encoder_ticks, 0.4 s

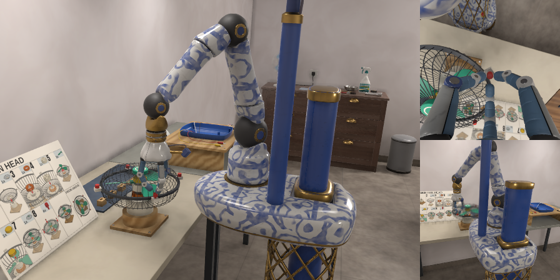R joints -49 10 -2 128 1 42 -28, 290 248 183, 0 0 -100, 26 96 0, 18, tips 0 -17 146, 15 8 146, -15 9 146. Torso joints 574. Base. Camera -201 1334 682, 28 -92 -28, -95 -30 4
1489,2165,2023,3504,2057,2525,1724,18,0,-17,146,15,8,146,-15,9,146,574,0,0,2048

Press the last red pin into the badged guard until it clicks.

1489,2161,2023,3501,2057,2531,1725,20,0,-18,147,16,9,147,-16,9,146,574,0,0,2048
